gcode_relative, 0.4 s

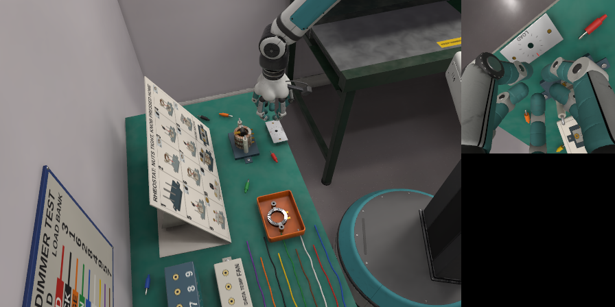R 616 -51 107, 1 0 -100, 93 37 1, 27, tips 0 -23 145, 19 -6 145, 13 17 145, -12 16 145, -18 -6 145. Camera 555 717 884, 16 -60 -78, -98 -17 -7

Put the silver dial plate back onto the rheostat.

G91 G1 X-10.6 Y-6.9 Z-38.8 A-0.1 B0.6 C0.5 S30.2
M100 (thumb) 0.0 0.3 0.3
M100 (index) -0.1 -0.3 -0.1
M100 (middle) -0.5 -0.1 0.1
M100 (ring) 0.3 0.8 -0.1
M100 (little) 0.3 -0.3 -0.1
